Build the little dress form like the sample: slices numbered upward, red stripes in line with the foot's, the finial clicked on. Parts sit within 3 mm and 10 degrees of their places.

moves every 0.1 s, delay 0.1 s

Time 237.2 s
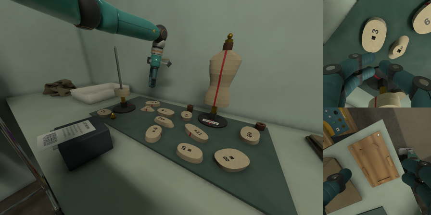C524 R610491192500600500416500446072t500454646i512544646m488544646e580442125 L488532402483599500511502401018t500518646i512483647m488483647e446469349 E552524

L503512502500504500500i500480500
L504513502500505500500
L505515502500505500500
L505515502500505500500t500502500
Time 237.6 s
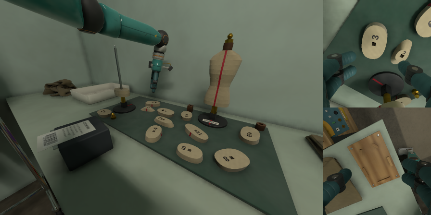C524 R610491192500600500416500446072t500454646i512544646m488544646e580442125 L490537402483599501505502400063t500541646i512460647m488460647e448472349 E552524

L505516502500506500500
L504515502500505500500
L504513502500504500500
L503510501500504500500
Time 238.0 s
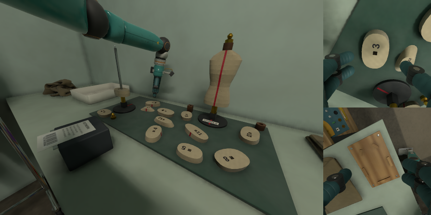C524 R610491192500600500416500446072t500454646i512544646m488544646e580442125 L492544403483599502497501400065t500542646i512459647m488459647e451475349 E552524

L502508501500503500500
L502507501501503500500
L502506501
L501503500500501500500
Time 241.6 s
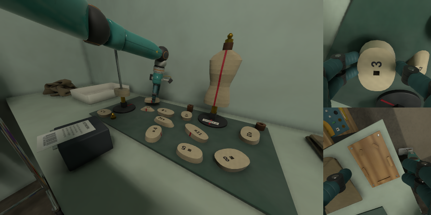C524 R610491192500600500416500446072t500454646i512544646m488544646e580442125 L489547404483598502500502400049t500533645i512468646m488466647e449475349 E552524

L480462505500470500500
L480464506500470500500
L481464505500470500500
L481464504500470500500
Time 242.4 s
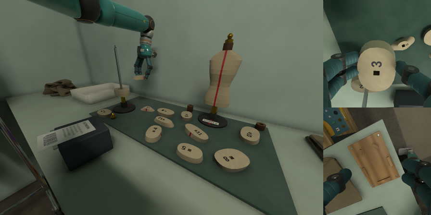C524 R610491192500600500416500446072t500454646i512544646m488544646e580442125 L473515408487598488577502436049t500533645i512468646m488466647e446462348 E552524

L484465501500470500500
L485465500500470500500
L486466499500471500500
L487466499500471501500
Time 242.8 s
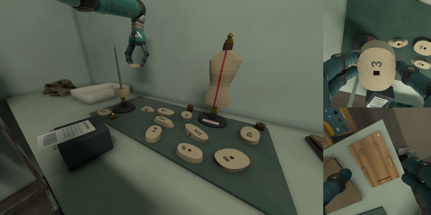C524 R610491192500600500416500446072t500454646i512544646m488544646e580442125 L467500408495599484597501475049t500533645i512468646m488466647e446456348 E552524

L488466498500470501500
L490467496500470500500
L491468495500470500500
L490470493500471500500
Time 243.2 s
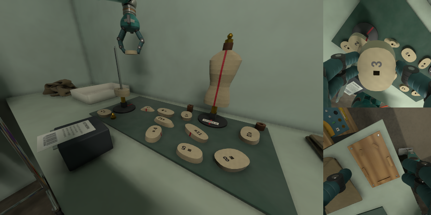C524 R610491192500600500416500446072t500454646i512544646m488544646e580442125 L462486407502598483598501520049t500533645i512468646m488466647e447448346 E552524

L488475489500471500500e465482492
L483483484500471500500
L478494479499472500500
L475503476499474500500
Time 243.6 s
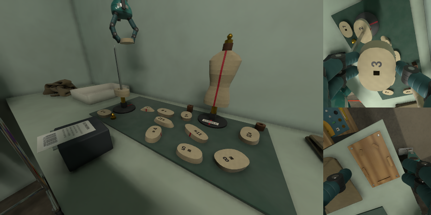C524 R610491192500600500416500446072t500454646i512544646m488544646e580442125 L456477402509599485581502559049t500533645i512468646m488466647e427444341 E552524

L477505477500478500500
L481504480500483500500
L489502488500490499500
L496501496
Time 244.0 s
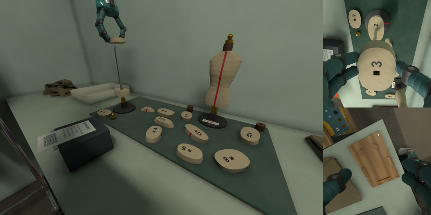C524 R610491192500600500416500446072t500454646i512544646m488544646e580442125 L447478393512599488560502580049t500533645i512468646m488466647e410444334 E552524

L500501500499500500500
hold
hold
L500503501500501501500
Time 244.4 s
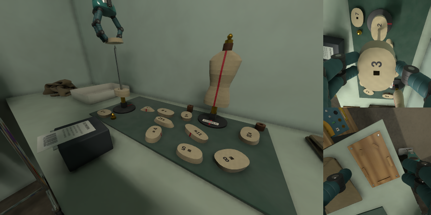C524 R610491192500600500416500446072t500454646i512544646m488544646e580442125 L446479392513598488559502580049t500533645i512468646m488466647e410444334 E552524

L501508502500503501500
L501510502
L500509500
L500509499
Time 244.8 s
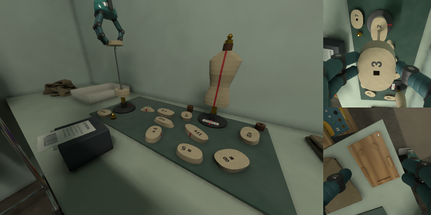C524 R610491192500600500416500446072t500454646i512544646m488544646e580442125 L447482393512599487561503579049t500533645i512468646m488466647e410444334 E552524

L500512500
L500520501498500500500
L500527501495500499500
L500531501494500499500
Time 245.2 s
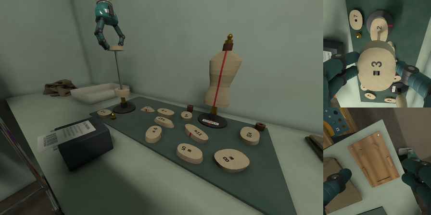C524 R610491192500600500416500446072t500454646i512544646m488544646e580442125 L447489393512598485562504579049t500533645i512468646m488466647e410445335 E552524

L500533501495500499500
L500536501496500499500
L500538500
L500541500499500500500
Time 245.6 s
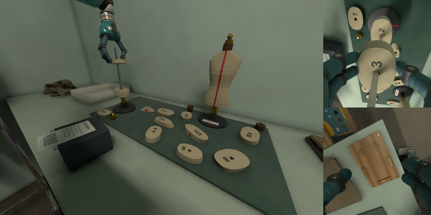C524 R610491192500600500416500446072t500454646i512544646m488544646e580442125 L447504393513597478562509578049t500533645i512468646m488466647e411448336 E552524

L500542500
L500542500
L499540500
L500531500
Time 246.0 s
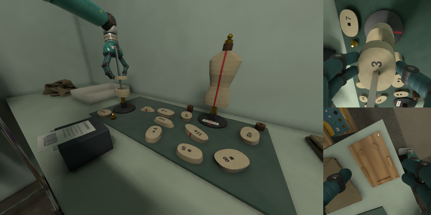C524 R610491192500600500416500446072t500454646i512544646m488544646e580442125 L447522393513597478562510578049t500533645i512468646m488466647e413451338 E552524

L500521500t500488498i500507499m500512498
L500510500t500496500i500502500m500504500
Lt500501500i500499500m500499500
Lt500502500i500498500m500498500
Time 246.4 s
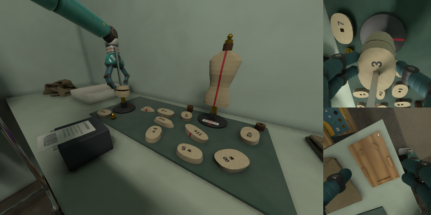C524 R610491192500600500416500446072t500454646i512544646m488544646e580442125 L447530393513597478562510578051t500534646i512467647m488466647e413453339 E552524

Lt500503500i500497500m500497500
Lt500504500i500496500m500496500
Lt500510500i500489500m500491500
hold
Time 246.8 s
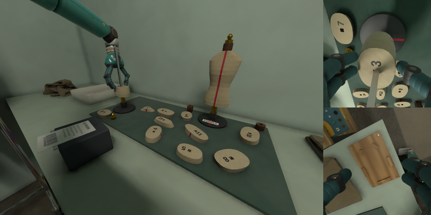C524 R610491192500600500416500446072t500454646i512544646m488544646e580442125 L447529393513597478562510578058t500538646i512464647m488462647e413453339 E552524

Li500493500
hold
hold
hold
L492486506
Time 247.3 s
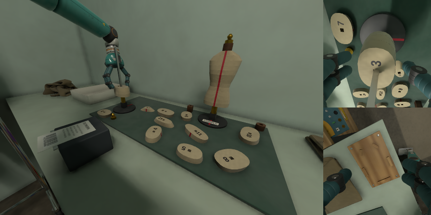C524 R610491192500600500416500446072t500454646i512544646m488544646e580442125 L447529393513597478562510578073t500546646i512456647m488455647e413453339 E552524

L487473514t500496500i500504500m500504500
L498475524501503500500t500495500m500505500
L516488529500506501500i500504500
L539500525500510500500t500496500i500503500
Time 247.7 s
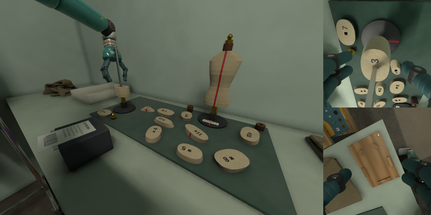C524 R610491192500600500416500446072t500454646i512544646m488544646e580442125 L445521400513597478564509576066t500542646i512459647m488459647e422456343 E552524

L554509514501513500500t500499500i500501500m500501500
L558514499502517500500
L556516486502519500500
L549518472502521500500
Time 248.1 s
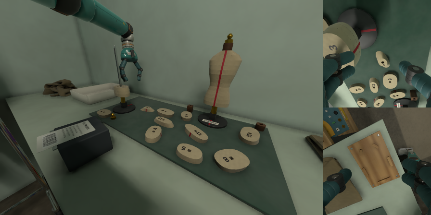C524 R610491192500600500416500446072t500454646i512544646m488544646e580442125 L467525404508597477579508561063t500540646i512460647m488460647e437461347 E552524

L543520462502523499500
L535520453502523499500e486491496
L528519448502523499500e487491496
L522518445501522498500e487493496
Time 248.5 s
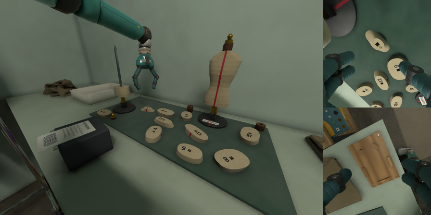C524 R610491192500600500416500446072t500454646i512544646m488544646e580442125 L484533386501598479594506532063t500540646i512460647m488460647e432458346 E552524

L518518444501521498500
L513520442500521499500
L512517441500521498500
L511516441500520498500
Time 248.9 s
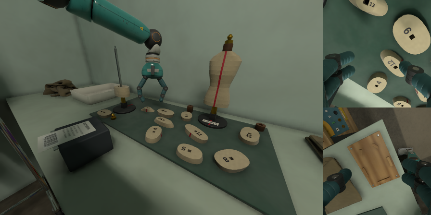C524 R610492192500600500416500446072t500454646i512544646m488544646e580442125 L491541362496598481600504501063t500540646i512460647m488460647e429457345 E552524

L510516443500519499500
L507514454500516499500
L505510467500511499500
L503504483500506499500
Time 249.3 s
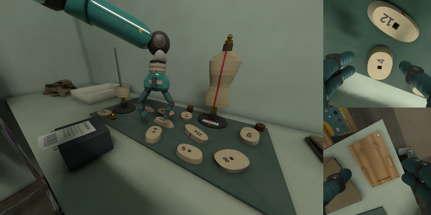C524 R610492192500600500416500446072t500454646i512544646m488544646e580442125 L494547341494598484597502475063t500540646i512460647m488460647e430459346 E552524

L501501495
hold
hold
hold
L499508499
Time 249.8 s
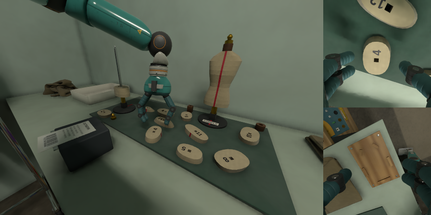C524 R610492192500600500416500446072t500454646i512544646m488544646e580442125 L495548338494599484596502472063t500540646i512460647m488460647e430459346 E552524

L498516498
L498519497e506505502
L499517498500499500500
L500513498
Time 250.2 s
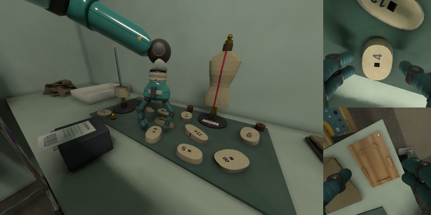C524 R610492192500600500416500446072t500454646i512544646m488544646e580442125 L494554337494598484596502472063t500540646i512460647m488460647e432461347 E552524

L499510498t500496500i500504500m500504500
L500506499t500495500i500505500m500505500
Lt500495500i500505500m500505500
Lt500495500i500505500m500505500
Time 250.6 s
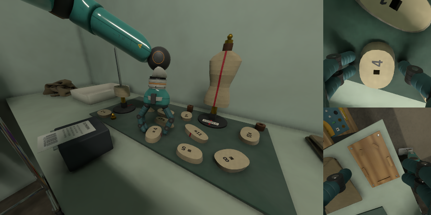C524 R610491192500600500416500446072t500454646i512544646m488544646e580442125 L494558336494598484596502473057t500537646i512462647m488463647e433463347 E552524

Lt500495500i500505500m500505500
Lt500495500i500505500m500505500
Lt500495500i500505500m500505500
Lt500500499i500505500m500501500
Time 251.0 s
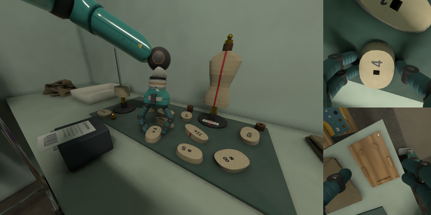C524 R610492192500600500416500446072t500454646i512544646m488544646e580442125 L494558337493598484596502473050t500533646i512464647m488467647e433463347 E552524

Lt500501500i500505500
Li500505500
Li500505500
Li500506500
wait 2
Li500506500
hold
Li500506499
Li500507499
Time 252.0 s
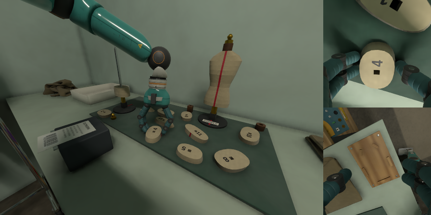C524 R610492192500600500416500446072t500454646i512544646m488544646e580442125 L494557337493599484596502473050t500534646i512468647m488467647e433462347 E552524

hold
L500501500t500496499i500503499m500503499
Lt500490497i500507498m500508498
Lt500484496i500511497m500512497
L500498500t500484496i500513497m500512497
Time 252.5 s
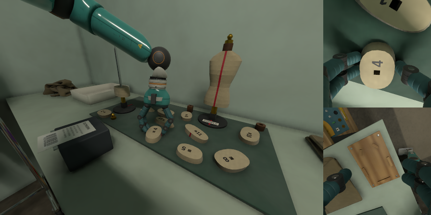C524 R610491192500600500416500446072t500454646i512544646m488544646e580442125 L494558336494598484596502473046t500532645i512470646m488468646e433463347 E552524

L499484501i500513497
L497468504500497500500m500512498
L490456512500491500500
L482453520499485500500
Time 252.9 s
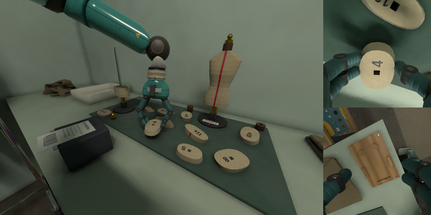C524 R610491192500600500416500446072t500454646i512544646m488544646e580442125 L492546339495599484598502479045t500532645i512471646m488469646e427457345 E552524

L479452525499481500500
L477452526500480500500
L477452526500480501500
L477452527500480501500
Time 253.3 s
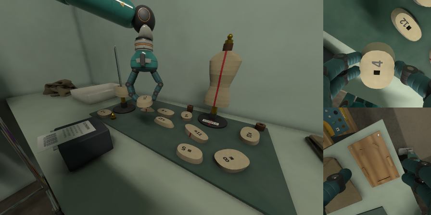C524 R610491192500600500416500446072t500454646i512544646m488544646e580442125 L483525350500598483600502508045t500532645i512471646m488469646e414449338 E552524

L477453527500480500500
L477453527500480500500
L477453526500480500500
L477453526500480501500
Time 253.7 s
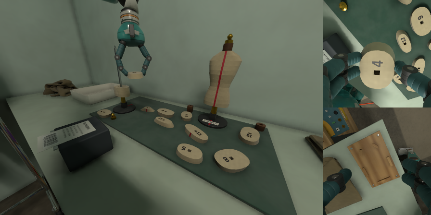C524 R610491192500600500416500446072t500454646i512544646m488544646e580442125 L473504361505598483593501537045t500532645i512471646m488469646e406444332 E552524

L477453527500480501500
L477453528500480500500
L474457530500480500500
L471462533500480501500
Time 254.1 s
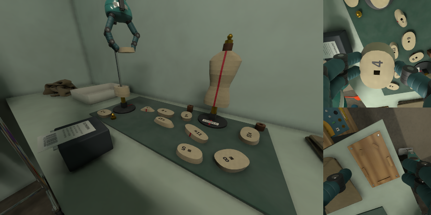C524 R610491192500600500416500446072t500454646i512544646m488544646e580442125 L463484374510598485578501563045t500532645i512471646m488469646e405443330 E552524

L468475537500482501500
L466489538500485501500
L471499533500489501500
L479503524501493500500
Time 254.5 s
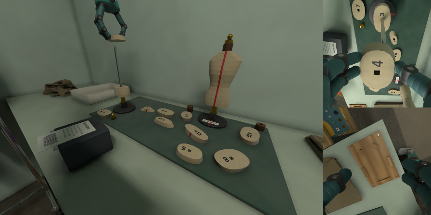C524 R610491192500600500416500446072t500454646i512544646m488544646e580442125 L449478389513598487561503579045t500532645i512471646m488469646e409444333 E552524

L490504513501497500500
L496502504
hold
hold
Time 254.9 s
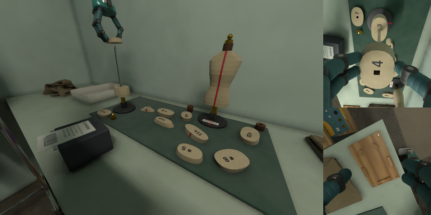C524 R610491192500600500416500446072t500454646i512544646m488544646e580442125 L446478392514598488559502581045t500532645i512471646m488469646e410444334 E552524

L501504501500500501500
L501508502500501501500
L501510502
L500509500
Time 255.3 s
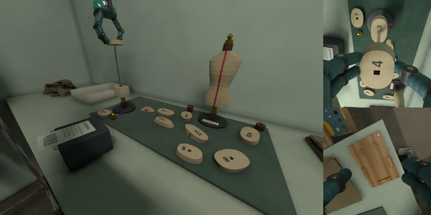C524 R610491192500600500416500446072t500454646i512544646m488544646e580442125 L447481393512598488560503580045t500532645i512471646m488469646e410444334 E552524

L500508500
L500510500499500500500
L500517500498500499500
L500524501496500499500
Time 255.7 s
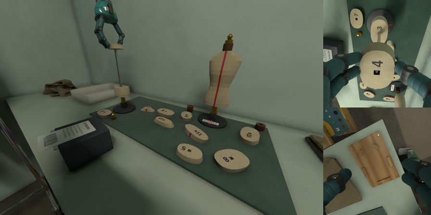C524 R610491192500600500416500446072t500454646i512544646m488544646e580442125 L447486393513598486560503580045t500532645i512471646m488469646e409445334 E552524

L499529501495500499500
L500531502495500499500
L500533501496500499500
L500535501497500499500
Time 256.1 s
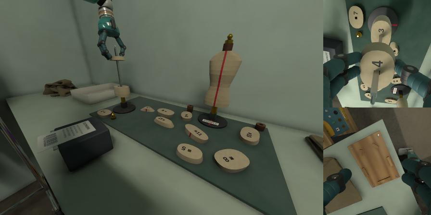C524 R610491192500600500416500446072t500454646i512544646m488544646e580442125 L447500393514597479560508579045t500532645i512471646m488469646e411447336 E552524

L500538500498500500500
L500540500
L500541500
L500539500
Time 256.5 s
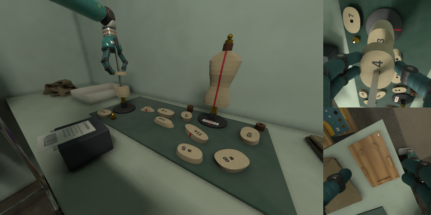C524 R610491192500600500416500446072t500454646i512544646m488544646e580442125 L447517393514596477560510579045t500532645i512471646m488469646e412451337 E552524

L500529500
L500518500t500489497i500509498m500509498
L500508500t500496499i500503499m500503499
Lt500501500i500499500m500499500
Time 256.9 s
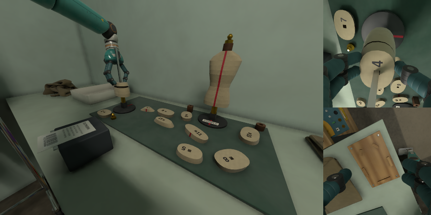C524 R610491192500600500416500446072t500454646i512544646m488544646e580442125 L447526393514596477560510579046t500532645i512471646m488469646e412453338 E552524

L500500500t500502500i500498500m500498500
Lt500503500i500497500m500497500
Lt500504500i500496500m500496500
Lt500510500i500489500m500490500
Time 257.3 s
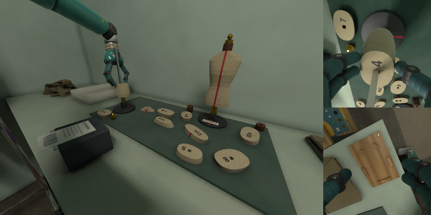C524 R610491192500600500416500446072t500454646i512544646m488544646e580442125 L447526393514596477560510579051t500535645i512468646m488466646e412453338 E552524

Lt500508500
Li500492500
Li500496500
Lm500499500
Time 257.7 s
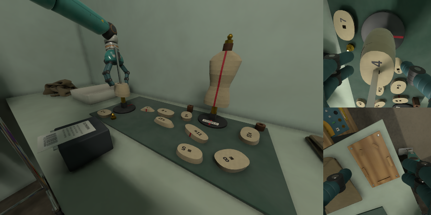C524 R610491192500600500416500446072t500454646i512544646m488544646e580442125 L447526393514596477560510579068t500543645i512458646m488457646e412453338 E552524

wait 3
L492486506
L483473509t500496500i500504500m500504500
L472476497t500495500i500505500m500505500
L468488480m500505500
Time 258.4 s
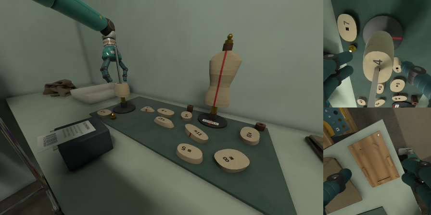C524 R610491192500600500416500446072t500454646i512544646m488544646e580442125 L442519395514596478560509579066t500542645i512459646m488459646e410451336 E552524

L473498461501499500500t500496500
L486506448t500499500e465473462
L499511441501499500500
L511514441501499500500
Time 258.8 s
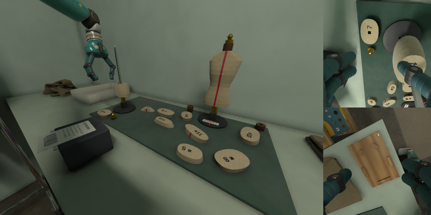C524 R610491192500600500416500446072t500454646i512544646m488544646e580442125 L433519378514597479559508580058t500538645i512462646m488462647e396440321 E552524

L521516444500499500500
L529516448500499500500
L537517453501499500500
L542517456501498500500e501500502
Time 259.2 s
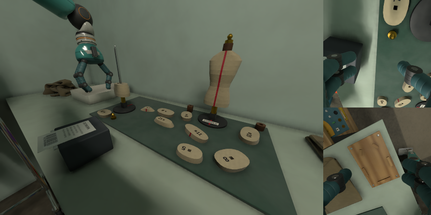C524 R610491192500600500416500446072t500454646i512544646m488544646e580442125 L442526354514597481558507581059t500538645i512462646m488462647e392434313 E552524

L546516461501499500500e505506512
L549516465501499500500e511510520
L551517468501499500500e518516528
L552516471501498500500
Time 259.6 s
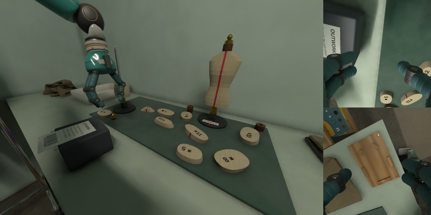C524 R610492192500600500416500446072t500454646i512544646m488544646e580442125 L462533338514598484556506582059t500538645i512462646m488462647e397438322 E552524

L554514474502498500500
L555516475
L555516477501498500500
L556515478501498500500
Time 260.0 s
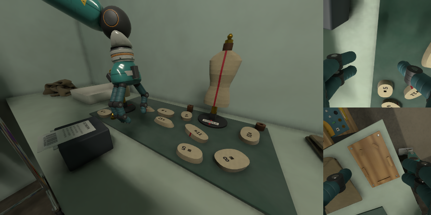C524 R610491192500600500416500446072t500454646i512544646m488544646e580442125 L485540326514598486555504583059t500538645i512462646m488462647e412452338 E552524

L556515479502498500500e555537529
L555515479
L545512482501499500500
L532509486501499500500
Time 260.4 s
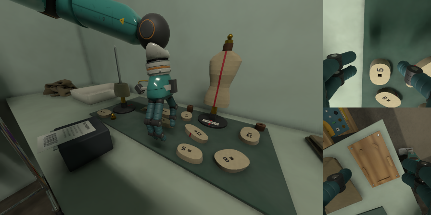C524 R610492192500600500416500446072t500454646i512544646m488544646e580442125 L509546317514598488553503585059t500538645i512462646m488462647e435468348 E552524

L517504493
hold
hold
hold
